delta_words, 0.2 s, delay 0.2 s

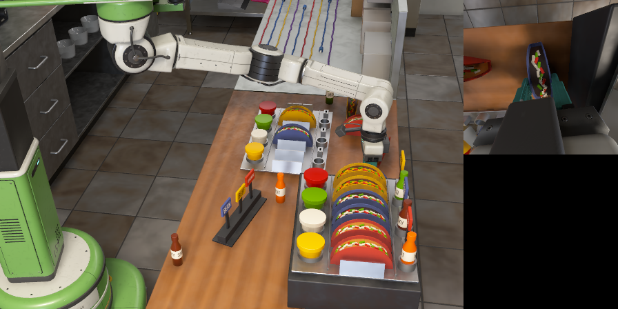R 348 1039 1382, 0 100 0, -8 0 -100, 39. Base. Camera 1917, -2 57 82, 100 4 0

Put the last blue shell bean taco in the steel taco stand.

R left 1 up 9 away 1 close 3 B500500500
